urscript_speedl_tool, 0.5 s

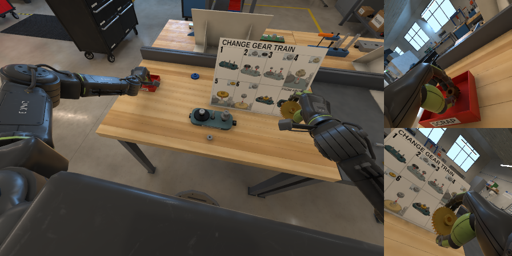R 354 393 319, 13 86 49, 24 -51 83, 64, tips 14 7 124, 24 85 125, 6 86 125, -10 43 56, -22 42 51. L -251 533 646, -3 88 48, 5 48 -88, 17, tips 16 -31 124, 24 -63 126, 7 -63 124, -10 -43 56, -22 -41 51. Base. Head 12 58. Camera 568, 0 85 53, 100 0 0

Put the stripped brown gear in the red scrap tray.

speedl(in_tool([0.000, 0.000, 0.000, 0.00, 0.00, 0.00]), a=5) # right
rq_move(125) # right
set_thumb([0.002, 0.002, 0.000]) # right
set_index([0.000, 0.000, 0.000]) # right
set_middle([0.000, 0.000, 0.000]) # right
set_ring([0.000, 0.000, 0.000]) # right
set_little([0.000, 0.000, 0.000]) # right
speedl(in_tool([0.000, -0.003, -0.003, 0.00, 0.00, 0.00]), a=5) # left
rq_move(184) # left
set_thumb([-0.002, 0.043, 0.010]) # left
set_index([0.004, -0.034, 0.007]) # left
set_middle([0.000, -0.021, 0.003]) # left
set_ring([0.000, 0.000, 0.000]) # left
set_little([0.000, 0.000, 0.000]) # left
set_base([0.000, 0.000, 0.000])
set_head([0.00, 0.00])
